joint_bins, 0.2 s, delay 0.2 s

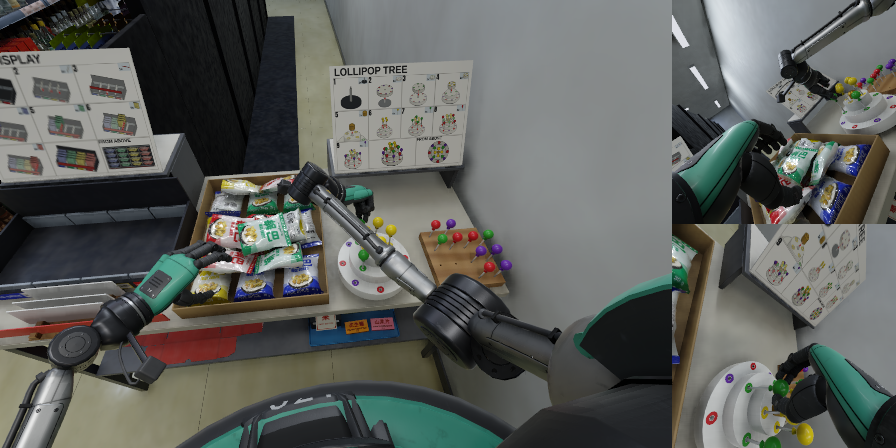R joints 30 1 -33 74 -28 -104 57, 497 -163 145, -26 -30 -92, 74 -68 2, 19, tips 15 29 124, 24 64 125, 6 64 125, -10 43 56, -22 42 51. L joints -26 23 4 121 75 -39 -58, 388 161 187, 43 -36 -82, -62 54 -57, 64, tips 15 -7 124, 21 -86 125, 4 -86 125, -12 -87 121, -27 -89 109. Torso joints 427. Base. Camera 77 -16 676, 62 -13 -77, -21 -98 0

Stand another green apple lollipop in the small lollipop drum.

128 128 128 126 128 130 129 10 128 128 128 128 128 128 128 128 128 128 128 128 128 128 128 128 128 128 128 128 128 128 168 128 128 128 128 128 128 128 128 128 128 128 128 128 128 128 128 128 128 128
